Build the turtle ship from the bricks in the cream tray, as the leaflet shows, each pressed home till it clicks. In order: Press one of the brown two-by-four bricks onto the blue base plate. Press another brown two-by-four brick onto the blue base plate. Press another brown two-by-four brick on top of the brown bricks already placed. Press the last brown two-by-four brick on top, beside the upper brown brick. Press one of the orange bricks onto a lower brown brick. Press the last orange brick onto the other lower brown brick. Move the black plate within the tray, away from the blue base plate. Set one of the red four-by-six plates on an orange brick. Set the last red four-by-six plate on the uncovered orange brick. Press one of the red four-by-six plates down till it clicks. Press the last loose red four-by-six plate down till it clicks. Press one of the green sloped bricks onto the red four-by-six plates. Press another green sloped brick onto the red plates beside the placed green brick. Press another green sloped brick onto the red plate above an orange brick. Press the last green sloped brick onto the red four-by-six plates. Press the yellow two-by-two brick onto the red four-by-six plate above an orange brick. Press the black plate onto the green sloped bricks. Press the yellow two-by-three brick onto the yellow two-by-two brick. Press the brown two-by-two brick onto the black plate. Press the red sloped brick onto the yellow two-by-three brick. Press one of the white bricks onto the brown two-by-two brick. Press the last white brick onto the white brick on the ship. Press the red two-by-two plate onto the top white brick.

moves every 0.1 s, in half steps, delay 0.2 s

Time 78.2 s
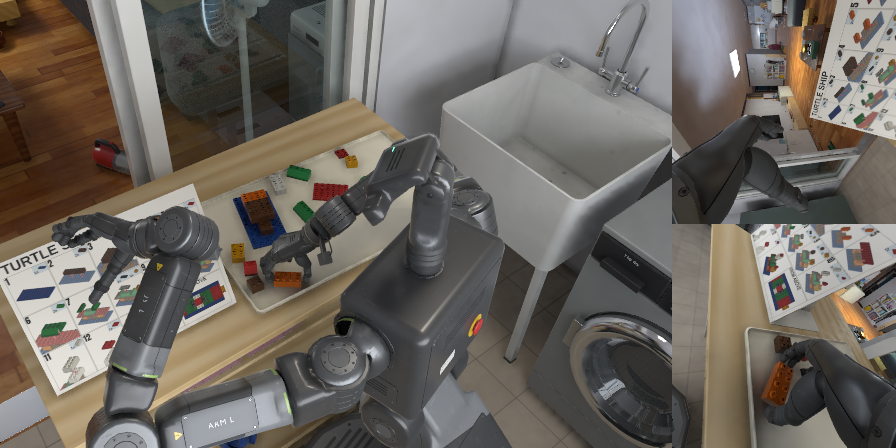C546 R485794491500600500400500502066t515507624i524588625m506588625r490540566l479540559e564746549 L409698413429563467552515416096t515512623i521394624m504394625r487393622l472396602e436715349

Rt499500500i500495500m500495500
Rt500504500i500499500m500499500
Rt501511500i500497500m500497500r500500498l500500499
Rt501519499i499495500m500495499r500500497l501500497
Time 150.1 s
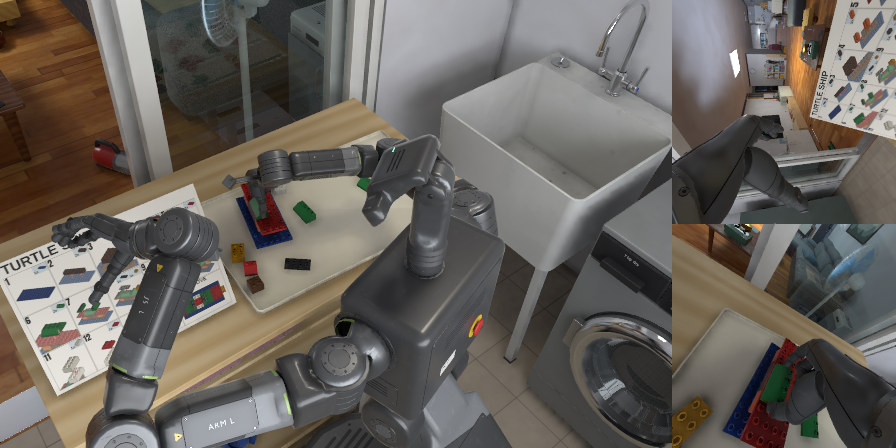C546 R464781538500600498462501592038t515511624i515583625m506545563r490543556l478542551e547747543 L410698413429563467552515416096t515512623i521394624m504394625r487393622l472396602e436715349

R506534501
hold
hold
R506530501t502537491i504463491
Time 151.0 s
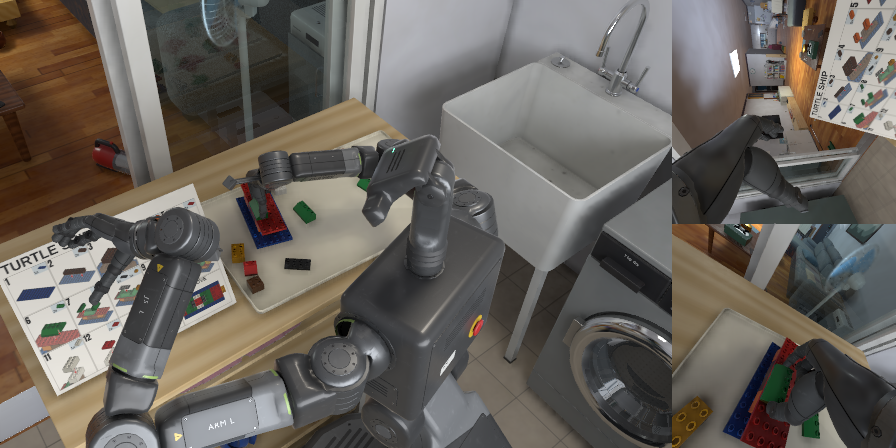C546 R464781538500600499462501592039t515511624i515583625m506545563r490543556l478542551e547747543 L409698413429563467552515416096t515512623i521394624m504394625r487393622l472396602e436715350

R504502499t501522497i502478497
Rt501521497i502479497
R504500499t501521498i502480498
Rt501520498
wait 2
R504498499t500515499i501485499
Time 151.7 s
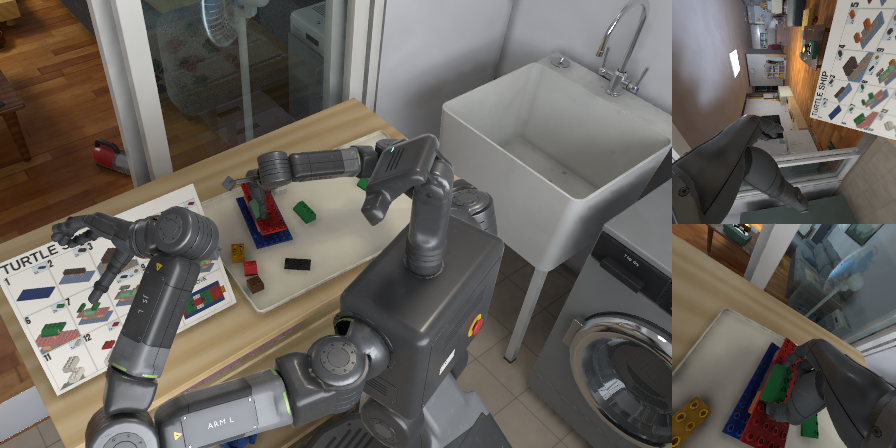C546 R464781538501600499462501592039t515510624i515583625m506545563r490543556l478542551e547747543 L409698413429563467552515416096t515512623i521394624m504394625r487393622l472396602e436715349

Rt500505500i500495500
R504496499t500499500i500501500
R502494500t500499500i500501500
R502486502t500498500i500502500
R504476501t500498500i500502500
R515462501500494500500t500494500i500505500m500500502r500499501l500499501
R529454501500486500500t500494500i500506500m500499506r500499502
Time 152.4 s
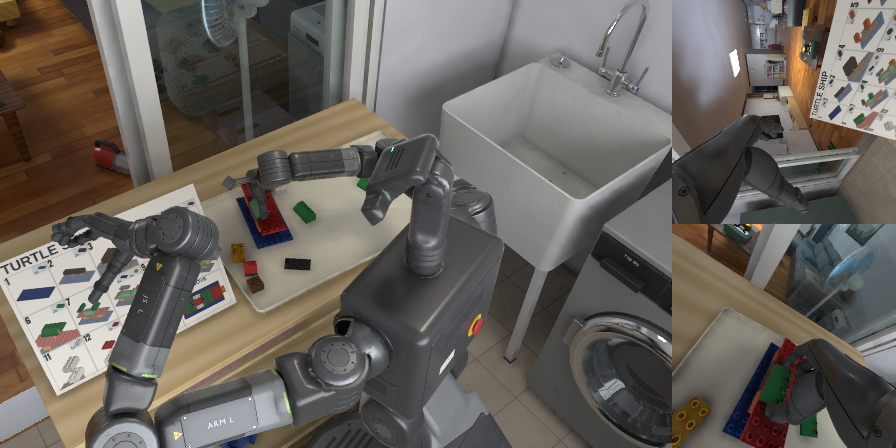C546 R465779538501600499462501592043t516508624i515586625m506545563r490543556l478542551e547746543 L409698413429563467552515416096t515512623i521394624m504394625r487393622l472396602e436715349

R556456503500468500500m500498507r500498506l500499504
R583470506500454500500m500499508r500499505
R610482509500438500500m500500506l501499506
R624490508498430500500r500498503
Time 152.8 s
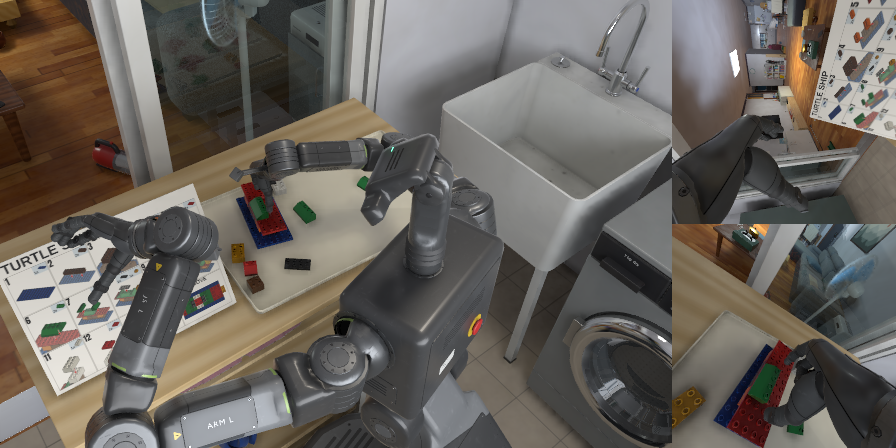C546 R473772539501600500446501584051t515502624i515592625m506543570r490541560l478540554e558743548 L409698413429563467552515416096t515512623i521394624m504394625r487393622l472396602e437715349

R636494508498422500500m500500502r500498503l501499504e701462508
R640500507498418500500r500499503e711444485
R640504507500418500500
R638508506498420500500
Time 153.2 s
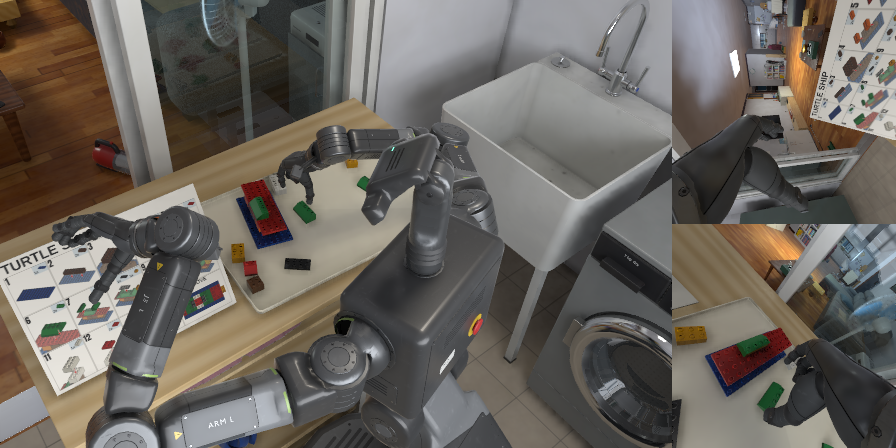C546 R495770541501600500416501554051t515502624i515592625m506543574r490539564l478539558e594736551 L409698413429563467552515416096t515512623i521394624m504394625r487393622l472396602e436715349

R632508507498424500500r500501501
R622510509498428500500
R614512510498432500500
R612516511498434500500r500500501
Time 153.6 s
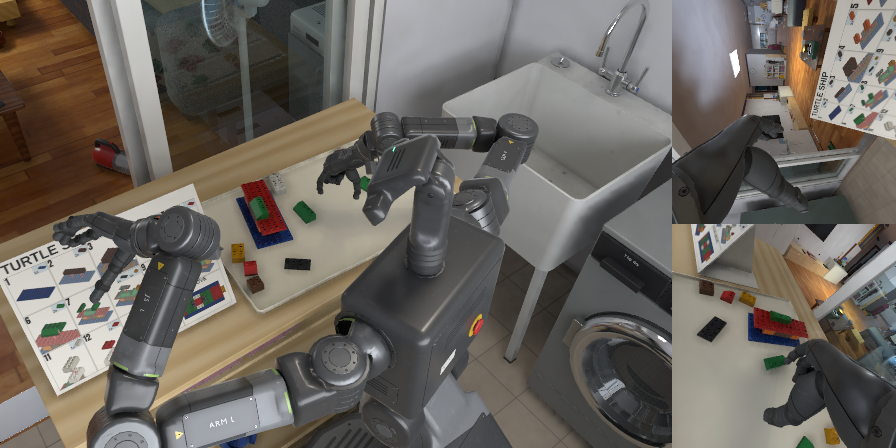C546 R521772542501600501400501505051t515502624i515592625m506543574r490540565l479539559e624722540 L410697413429562467552515416096t515512623i521394624m504394625r487393622l472396602e436715350

R614518510498434500500
R622524511498428500500
R630528509498422500500
R630534509498422500500
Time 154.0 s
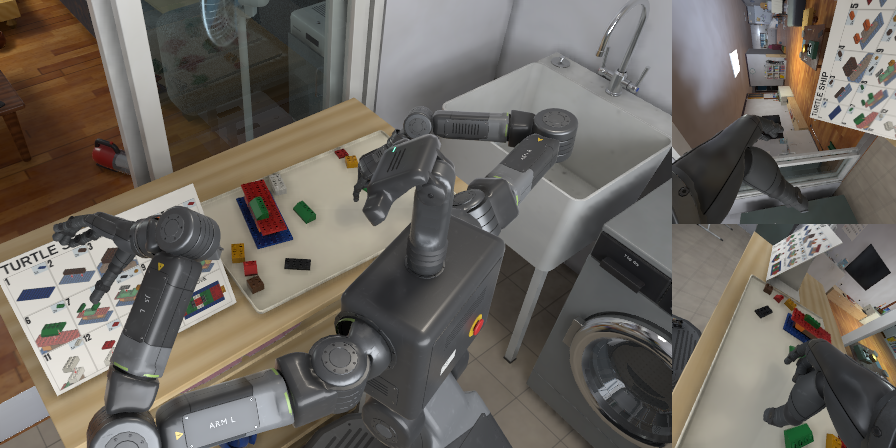C546 R542775544501600501408501462051t516502624i515592625m506543574r490540566l479539559e636713530 L410697413429562467552515416096t515512623i521394624m504394625r487393622l472396602e436715350

R618538508498428500500
R593540506500444498500
R568538505500458498500
R537530503499476496500
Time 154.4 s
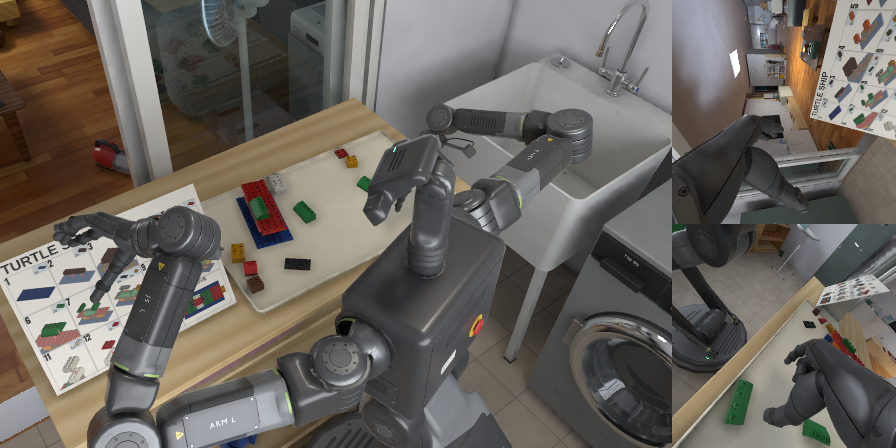C546 R568783546499600501439500421051t516502624i515592625m506543574r490540566l479539559e639710526 L410697413429562467552515416096t515512623i521394624m504394625r487393622l472396602e436715350

R516522501
R504512501500496498500
hold
hold
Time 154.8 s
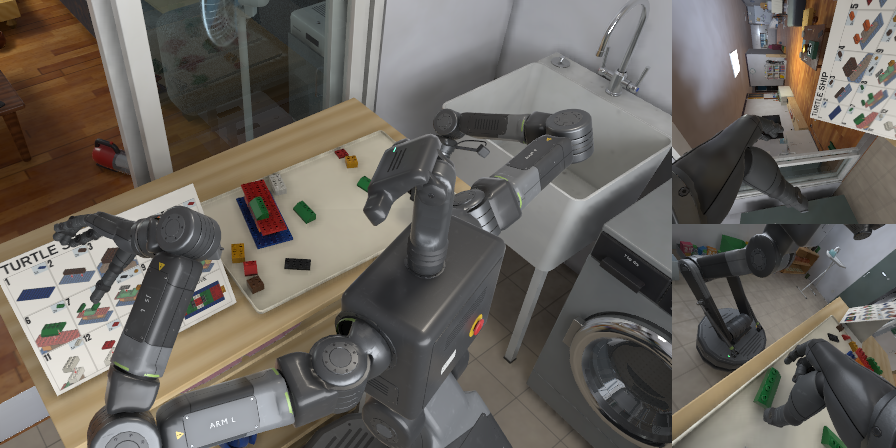C546 R573787546500600500448500415051t516502624i515592625m506543574r490540566l479539559e638710526 L410697413429562467552515416096t515512623i521394624m504394625r487393622l472396602e436715350

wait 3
R496498501
R494498501
hold
hold
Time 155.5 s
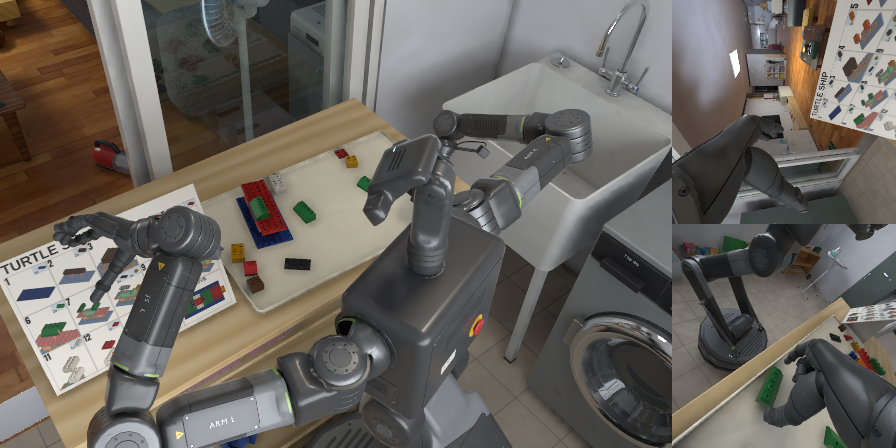C546 R573788547500600500448500414051t516502624i515592625m506543574r490540566l479539559e638711527 L410697413429562467552515416096t515512623i521394624m504394625r487393622l472396602e436715350

hold
R498514498
R496528499
R496534499
R498526500
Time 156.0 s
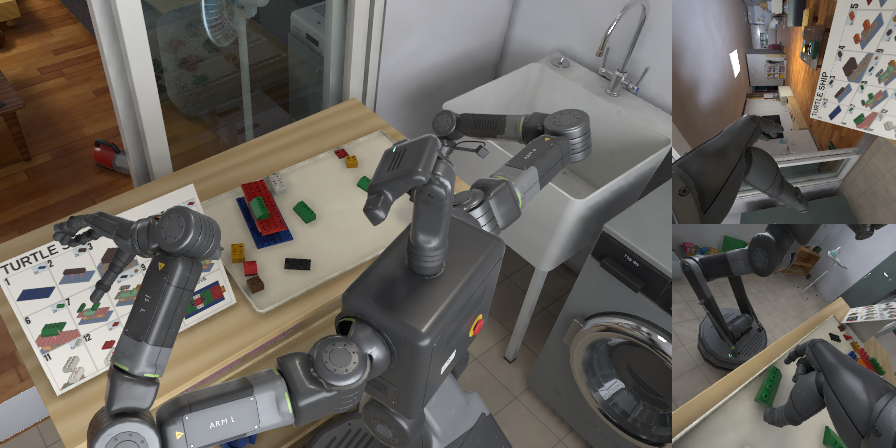C546 R573789546500600500448500414051t516502624i515592625m506543574r490540566l479539559e637711527 L410697413429562467552515416096t515512623i521394624m504394625r487393622l472396602e436715350

R500514500
hold
R498500498
hold
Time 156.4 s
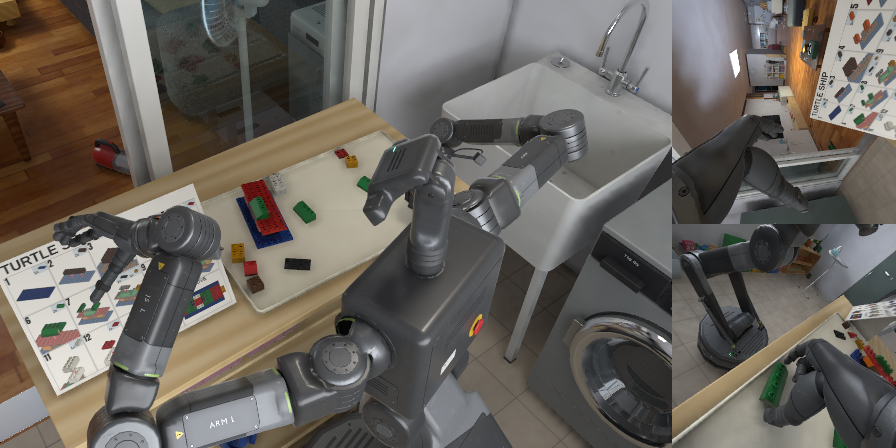C546 R572794546500600500448500414051t516502624i515592625m506543574r490540566l479539559e637712528 L410697413429562467552515416096t515512623i521394624m504394625r487393622l472396602e436715350

hold
Rt499505500i500495500
hold
Ri500495500
Rt500504500i500495500
Rt500504500i500495500
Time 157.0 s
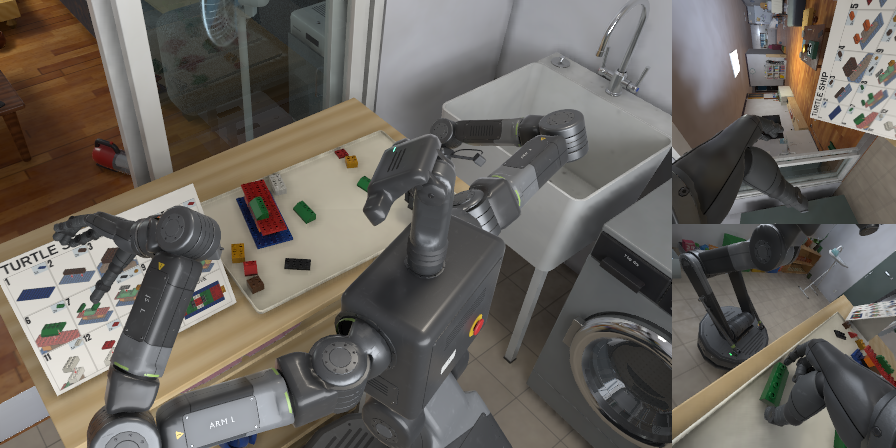C546 R572794546500600500448500414044t515506624i515587625m506543574r490540566l479539559e636712529 L410697413429562467552515416096t515512623i521394624m504394625r487393622l472396602e436715350

Rt500504500i500495500
Rt500502500i500498500
Rt501508500i501491500m500500499r500501498l500500499
Rt501515499i501485499m500500497r500500497l501500497
Rt501518499i501483498
R500492500t501519498i501482498m500500497r500500497
R498484500500502500500m500500497r500500497l501501498
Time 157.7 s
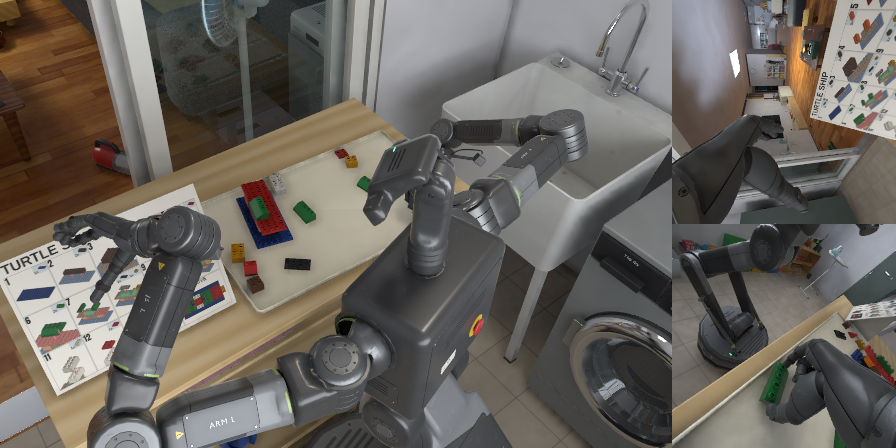C546 R572794546500600500448500414039t515509624i515582626m506543571r490540564l479539557e636712529 L410697413429562467552515416096t515512623i521394624m504394625r487393622l472396602e436715350

R492472500500506500500m500500497l501500498
R481460498500512500500m500500497r500500497l500500498
R463452497500522500500m500500497l500500498
R440450497500536500500
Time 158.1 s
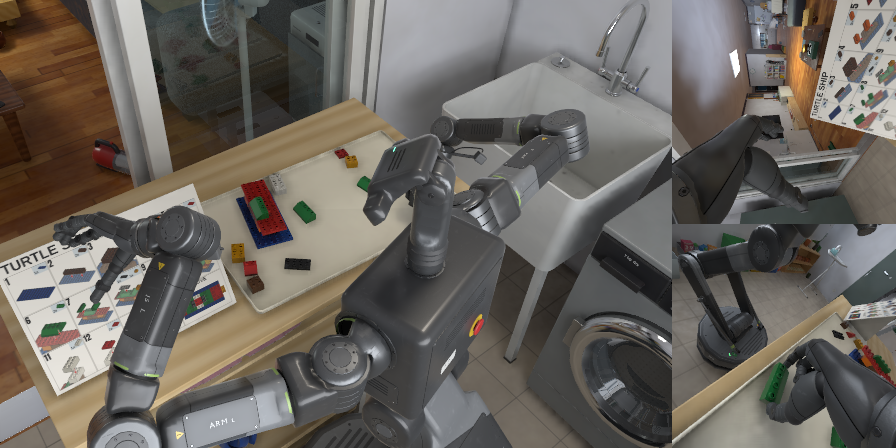C546 R572791546500600500446500416039t515509624i515582625m506543568r490540561l479540555e637711527 L410697413429562467552515416096t515512623i521394624m504394625r487393622l472396602e436715350

R418452498500550500500m500500497r500501497l500501498
R400456497500562500500
R389464495500568500500e487516517
R383470494500574500500m500501498r500501499l500501499
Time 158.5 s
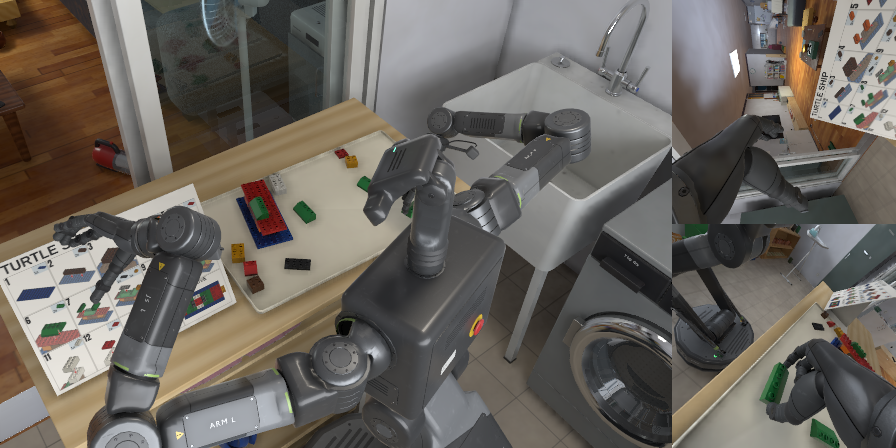C546 R557781546500600500423500436039t515509624i515582625m506543565r490541558l479540552e637711528 L410697413429562467552515416096t515512623i521394624m504394625r487393622l472396602e436715350

R381474497500574500500
R383478496500574502500
R387480496500570502500m500501500r499501499l500501499
R391484495500568502500
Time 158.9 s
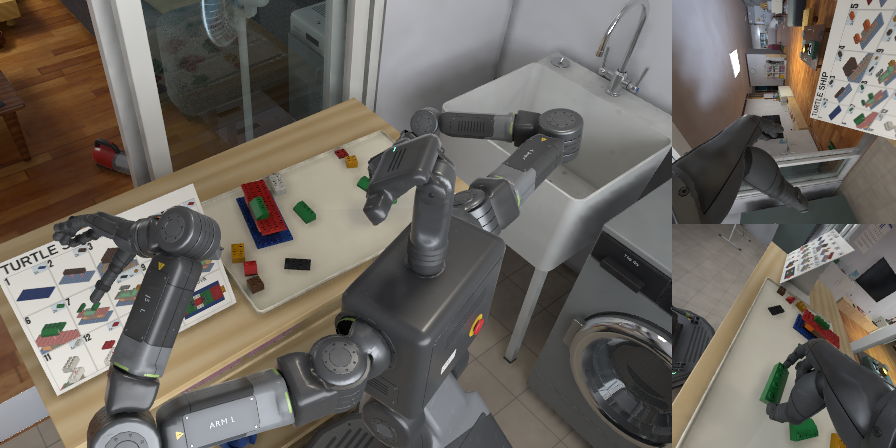C546 R538776545501600500404501473039t515509624i515582625m506544563r490541557l478541551e632716534 L410697413429562467552515416096t515512623i521394624m504394625r487393622l472396602e436715349

R391486495500568502500
R385488496502572502500
R379488497502576500500
R371490499502582500500e323580555
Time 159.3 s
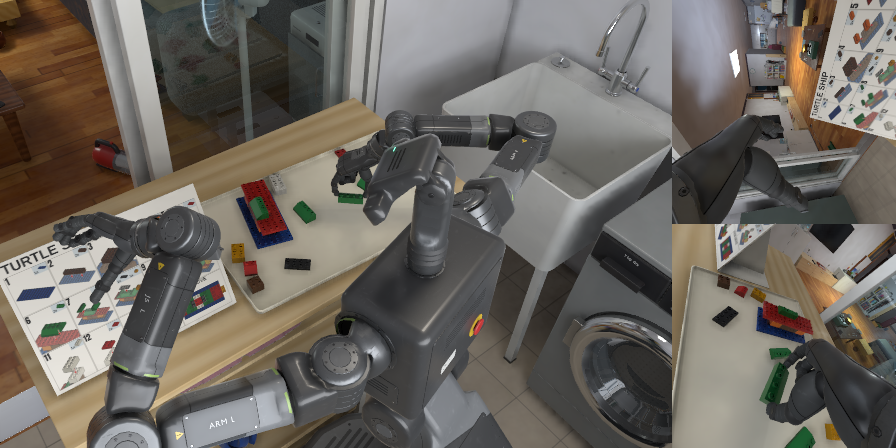C546 R517773543501600499402501518040t515509624i515582625m506545563r490542556l478542551e616728544 L410697413429562467552515416096t515512623i521394624m504394625r487393622l472396602e436715349

R369492497500584500500e306566538
R373496496502582500500e303548516
R379500495502578500500
R397504494502568500500
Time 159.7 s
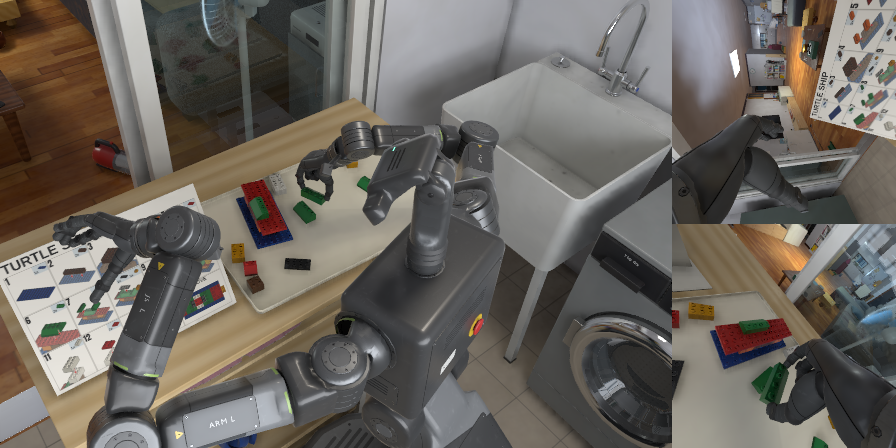C546 R493772543500600499424501564040t515509624i515582625m506545563r490542556l478542551e581741551 L410697413429562467552515416096t515512623i521394624m504394625r487393622l472396602e436715349

R420508495502554500500
R448510496502536500500
R473510499502520500500
R490508500502510500500
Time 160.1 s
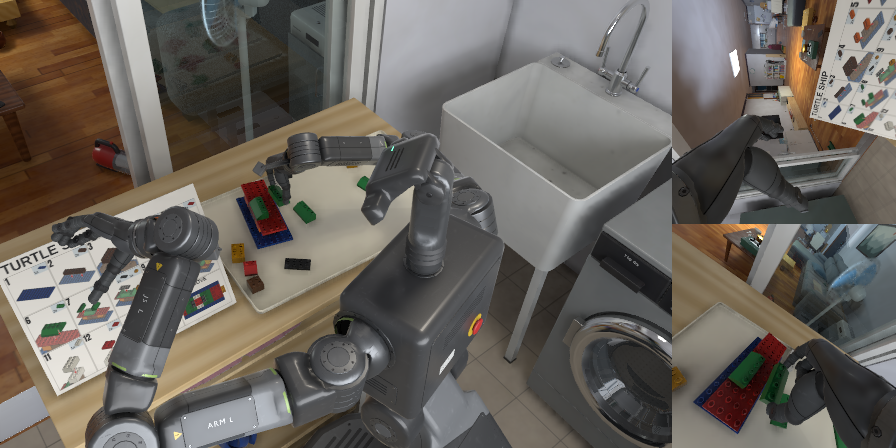C546 R474773541500600499456500590040t515509624i515582625m506545563r490542556l478542551e556745547 L409698413429563467552515416096t515512623i521394624m504394625r487393622l472396602e437715349

hold
Rt500518499i502482498r500501500
hold
hold
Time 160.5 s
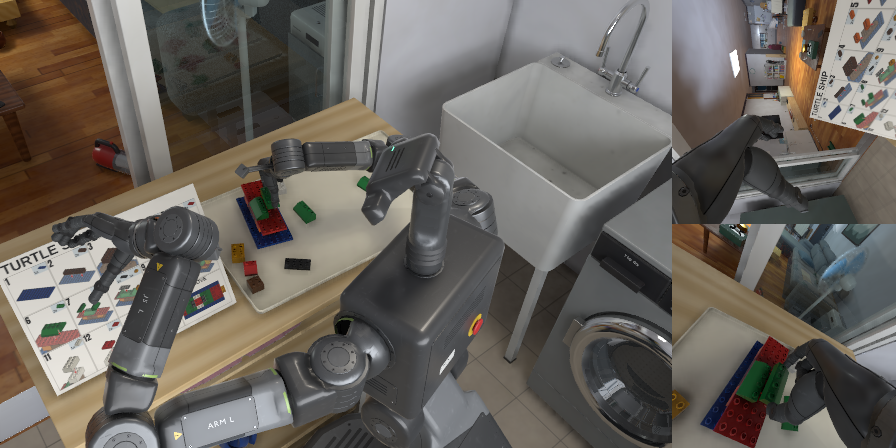C546 R472774541500600500463500593040t515509624i515582625m506545563r490542556l478542551e553746546 L409698413429563467552515416096t515512623i521394624m504394625r487393622l472396602e437715349

hold
hold
R506498499
R506498501
R506498501
